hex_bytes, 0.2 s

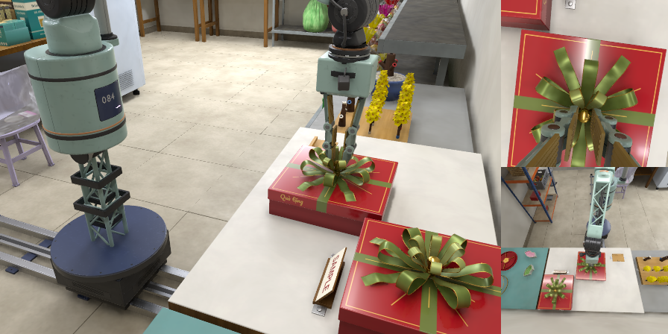R 216 465 911, 0 100 0, -91 0 42, 22. Base. Camera 600, 0 48 88, 100 1 0

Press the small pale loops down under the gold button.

800800800800800800E07800800800
